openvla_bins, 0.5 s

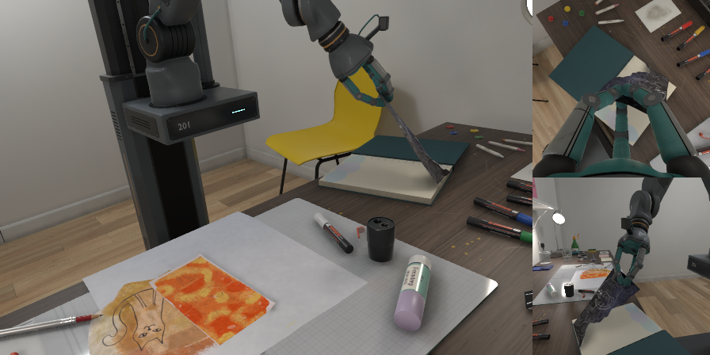R 248 -172 848, 69 65 31, -31 66 -69, 0, tips 0 -5 149, 7 4 149, -8 6 150. Camera 1117, -10 -92 -38

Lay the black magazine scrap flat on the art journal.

95 185 166 128 128 128 0 128 128 128 128 128 128 128 128 128
